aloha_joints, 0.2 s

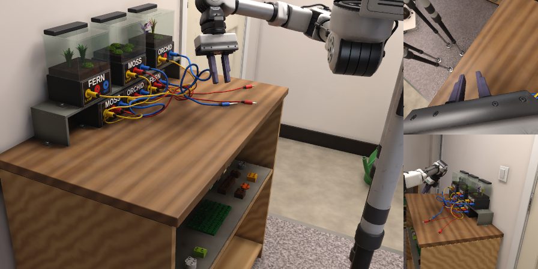R joints 73 87 -79 117 124 -100 -86, 573 -32 142, -37 36 -86, 70 72 0, 24. Torso joints 597. Camera 166 1032 525, 35 -83 -44, -91 -42 5
[1.273, 1.514, -1.386, 2.050, 2.159, -1.747, -1.494, 0.22, 0.597]

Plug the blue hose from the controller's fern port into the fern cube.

[1.270, 1.632, -1.481, 1.999, 2.169, -1.813, -1.865, 0.22, 0.599]
